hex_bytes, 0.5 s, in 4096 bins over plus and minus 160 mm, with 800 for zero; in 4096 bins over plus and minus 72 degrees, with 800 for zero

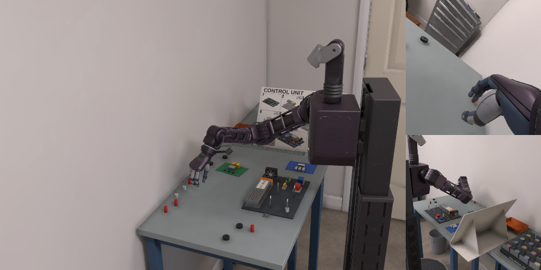R -59 901 1553, -11 99 0, -67 -7 -74, 29, tips 13 19 105, 20 60 106, 6 60 105, -8 33 55, -18 32 50. Base. Camera 992, -2 41 91, 100 5 0

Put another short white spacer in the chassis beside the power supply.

4609BB9D68317D1A87A40800800800800800800800800800800800800800800800800800800
